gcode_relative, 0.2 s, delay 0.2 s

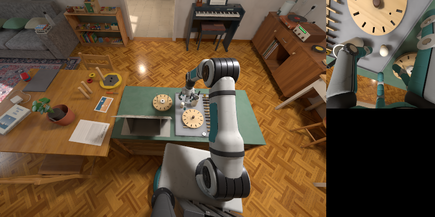R 645 132 152, 0 -1 -100, 31 95 -1, 68, tips 0 -45 147, 112 -36 129, 24 33 147, -24 33 147, -112 -36 129. Base. Camera 11 203 995, 50 10 -86, 20 -98 0

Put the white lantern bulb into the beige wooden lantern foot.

G91 G1 X0.7 Y0.3 Z-4.8 A-0.3 B-0.1 C-0.4 S62.1
M100 (thumb) 0.0 2.8 -1.0
M100 (index) -0.8 -0.1 1.1
M100 (middle) -2.3 -1.4 -1.0
M100 (ring) 2.3 -1.3 -1.0
M100 (little) 0.8 -0.1 1.1
